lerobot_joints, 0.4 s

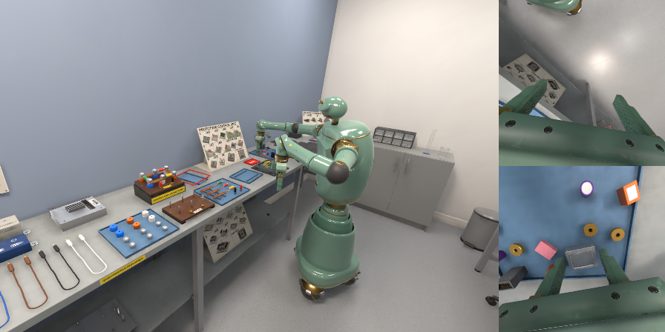R joints 84 63 -68 71 116 -111 63, 552 -508 35, 1 0 -100, 35 94 0, 57. L joints 101 72 -78 121 137 -122 92, 433 331 123, 1 0 -100, -1 100 0, 110. Torso joints 226. Base. Camera 535 1407 627, 4 -93 -37, -100 -7 7
{"right_j1.pos": 84.0, "right_j2.pos": 63.2, "right_j3.pos": -67.9, "right_j4.pos": 70.8, "right_j5.pos": 116.4, "right_j6.pos": -111.4, "right_j7.pos": 62.9, "right_grip.pos": 52, "left_j1.pos": 101.2, "left_j2.pos": 71.9, "left_j3.pos": -78.3, "left_j4.pos": 121.4, "left_j5.pos": 136.6, "left_j6.pos": -122.0, "left_j7.pos": 92.2, "left_grip.pos": 100, "t1.pos": 226.1, "forward.pos": 0.0, "left.pos": 0.0, "turn_left.pos": 0.0}

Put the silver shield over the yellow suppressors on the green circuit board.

{"right_j1.pos": 82.7, "right_j2.pos": 63.0, "right_j3.pos": -67.7, "right_j4.pos": 70.6, "right_j5.pos": 115.1, "right_j6.pos": -109.3, "right_j7.pos": 61.8, "right_grip.pos": 52, "left_j1.pos": 101.2, "left_j2.pos": 71.9, "left_j3.pos": -78.3, "left_j4.pos": 121.4, "left_j5.pos": 136.6, "left_j6.pos": -122.0, "left_j7.pos": 92.2, "left_grip.pos": 100, "t1.pos": 226.1, "forward.pos": -0.1, "left.pos": -0.1, "turn_left.pos": 0.0}
